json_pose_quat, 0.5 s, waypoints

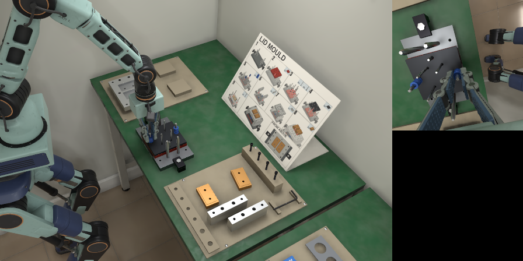R 418 -64 70, 0 0 -100, -98 -19 0, 15. Base. Camera 267 -964 1059, 23 64 -73, 95 -32 1
{"arm": {"position": [0.418, -0.064, 0.070], "rotation": [0.001, 0.771, -0.637, -0.002], "gripper": 0.015}, "base": [0.000, 0.000, 0.000]}

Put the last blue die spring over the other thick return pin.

{"arm": {"position": [0.418, -0.064, 0.059], "gripper": 0.007}}
